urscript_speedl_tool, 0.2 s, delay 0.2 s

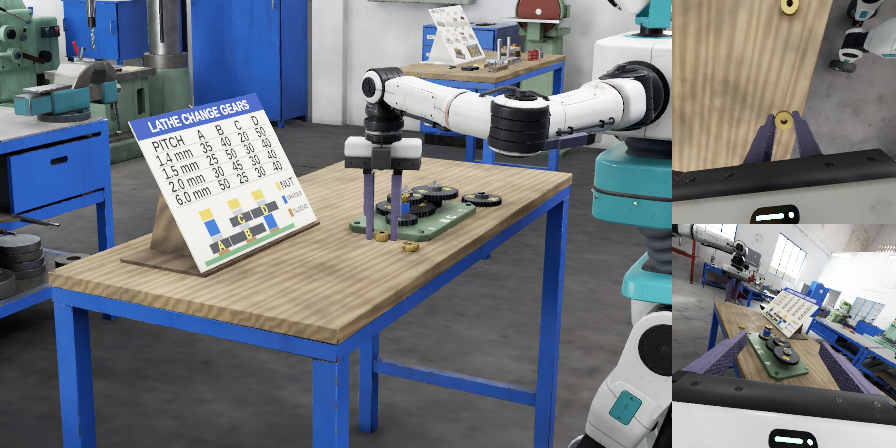R 422 405 2276, -90 7 -44, -44 -22 87, 128. L 84 492 1766, 0 100 0, 99 0 -14, 31. Base. Camera 1441, 0 26 97, 100 0 0

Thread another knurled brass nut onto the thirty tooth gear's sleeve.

speedl(in_tool([0.000, 0.000, 0.000, 0.00, 0.00, 0.00]), a=5) # right
rq_move(0) # right
speedl(in_tool([0.228, 0.050, -0.015, 0.00, -0.02, -0.64]), a=5) # left
rq_move(255) # left
set_base([0.000, 0.000, 0.00])
